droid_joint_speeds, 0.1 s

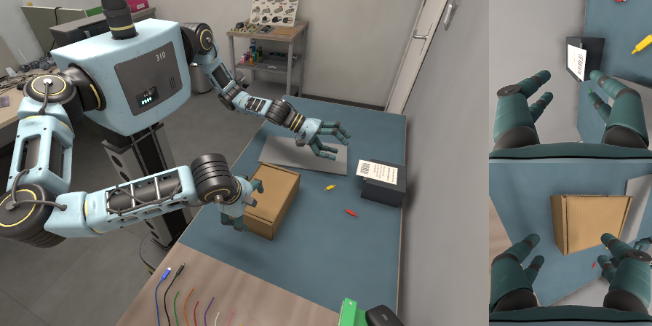R joints 65 46 -68 98 94 -77 -48, 480 -102 951, -4 47 -88, -8 88 47, 84, tips 19 -50 131, 19 50 131, -19 50 131, -19 -50 131. L joints 4 25 -18 113 -16 -51 44, 595 255 938, 92 14 -36, -36 -5 -93, 53, tips 19 35 131, 19 -35 131, -19 -35 131, -19 35 131. Torso joints 712. Base. Camera 727 -430 1467, -44 60 -67, 83 55 -6

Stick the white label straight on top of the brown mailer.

[0.00, 0.01, 0.00, 0.01, 0.00, 0.00, 0.00, 0.25, 0.000, 0.000, 0.000, 0.000, 0.000, 0.000, 0.000, 0.000, 0.000, 0.000, 0.000, 0.000, 0.07, -0.63, 0.28, -1.03, -1.28, 1.15, 0.67, 0.59, 0.000, -0.025, 0.000, 0.000, 0.028, 0.000, 0.000, 0.027, 0.000, 0.000, -0.028, 0.000, 0.000, 0.000, 0.000, 0.00]
